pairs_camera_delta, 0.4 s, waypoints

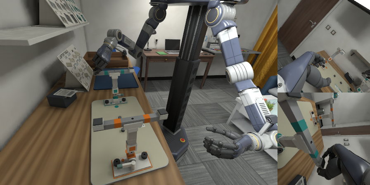R -231 -118 683, -67 72 18, 31 49 -81, 22, tips 17 21 125, 17 72 126, 7 43 68, -10 41 60, -21 39 54. L 267 160 477, -86 -23 45, 50 -36 78, 51, tips 15 -14 124, 21 -80 126, 4 -80 126, -12 -80 122, -27 -82 109. Base. Camera 1298, 5 -86 -51

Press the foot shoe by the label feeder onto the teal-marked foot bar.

R: position x=+0 y=-4 z=-3 grip=-1 thumb thumb_x=-1 thumb_y=+1 thumb_z=+0 index index_x=-1 index_y=+0 index_z=+0 middle middle_x=-1 middle_y=+0 middle_z=+6 ring ring_x=+0 ring_y=-1 ring_z=+5 little little_x=+0 little_y=+0 little_z=+5 | L: position x=+0 y=+0 z=+0 thumb thumb_x=+0 thumb_y=+0 thumb_z=+0 index index_x=+0 index_y=+0 index_z=+0 middle middle_x=+0 middle_y=-1 middle_z=+0 ring ring_x=+0 ring_y=-1 ring_z=+0 little little_x=+0 little_y=+0 little_z=+0 | base forward=+0 left=+0 turn_left=+0.0
